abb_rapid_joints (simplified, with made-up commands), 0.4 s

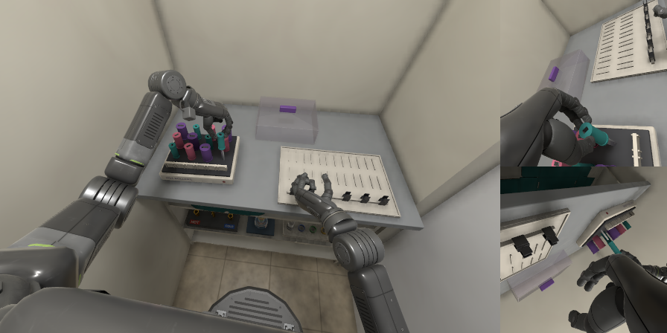R joints -11 13 -18 128 14 -38 -114, 433 -113 161, 99 -13 0, 12 90 -42, 37, tips 15 20 124, 23 73 126, 7 73 125, -10 40 66, -21 39 60. L joints 45 24 -19 82 58 -87 -33, 554 193 174, 0 -2 -100, -59 81 -2, 17, tips 15 -32 123, 23 -64 125, 5 -64 125, -10 -43 56, -22 -42 51. Torso joints 397. Base. Head 9 51. Camera 66 13 642, 62 10 -78, 16 -99 0
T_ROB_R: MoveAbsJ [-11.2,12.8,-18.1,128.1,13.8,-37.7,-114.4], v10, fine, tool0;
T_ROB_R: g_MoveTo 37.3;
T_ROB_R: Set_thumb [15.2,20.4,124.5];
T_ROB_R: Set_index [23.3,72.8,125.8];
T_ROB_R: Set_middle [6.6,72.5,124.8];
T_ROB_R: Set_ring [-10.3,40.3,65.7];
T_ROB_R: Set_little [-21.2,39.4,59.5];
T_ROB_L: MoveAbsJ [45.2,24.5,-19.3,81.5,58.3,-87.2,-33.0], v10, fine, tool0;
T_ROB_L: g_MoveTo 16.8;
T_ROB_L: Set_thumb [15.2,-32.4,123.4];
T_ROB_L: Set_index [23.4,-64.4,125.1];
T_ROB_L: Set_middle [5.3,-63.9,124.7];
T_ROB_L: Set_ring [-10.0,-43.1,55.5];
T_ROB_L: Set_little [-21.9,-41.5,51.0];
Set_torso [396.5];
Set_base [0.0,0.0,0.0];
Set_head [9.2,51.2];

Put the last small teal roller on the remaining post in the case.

T_ROB_R: g_MoveTo 37.7;
T_ROB_R: Set_thumb [15.3,20.1,124.4];
T_ROB_R: Set_index [23.3,73.5,125.8];
T_ROB_R: Set_middle [6.7,72.7,124.8];
T_ROB_R: Set_ring [-10.4,40.4,65.2];
T_ROB_R: Set_little [-21.6,39.3,59.0];
T_ROB_L: MoveAbsJ [43.2,24.5,-18.7,80.3,59.0,-84.9,-35.3], v50, fine, tool0;
T_ROB_L: g_MoveTo 1.9;
T_ROB_L: Set_thumb [16.7,-53.0,116.1];
T_ROB_L: Set_index [21.6,-53.1,120.7];
T_ROB_L: Set_middle [5.3,-54.3,121.1];
T_ROB_L: Set_ring [-10.2,-43.4,55.3];
T_ROB_L: Set_little [-21.5,-41.5,51.0];
Set_head [9.1,51.2];
